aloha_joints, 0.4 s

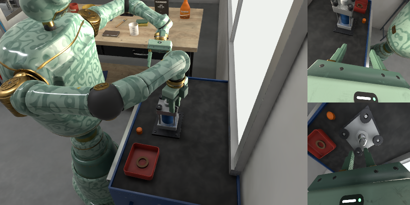R joints 107 11 -105 81 -105 97 58, 488 -26 151, -1 -1 -100, 36 93 -1, 30. L joints 69 80 -73 119 146 -69 133, 363 225 152, -1 -77 -64, -100 0 1, 70. Torso joints 417. Base. Camera 575 -636 795, -19 68 -71, 97 22 -5
[1.209, 1.390, -1.276, 2.082, 2.550, -1.196, 2.329, 0.64, 1.861, 0.199, -1.827, 1.411, -1.827, 1.692, 1.016, 0.28, 0.417, 0.000, 0.000, 0.000]

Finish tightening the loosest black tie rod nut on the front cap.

[1.209, 1.390, -1.276, 2.082, 2.550, -1.196, 2.329, 0.64, 1.844, 0.200, -1.831, 1.416, -1.836, 1.674, 1.030, 0.28, 0.417, 0.000, 0.000, 0.000]
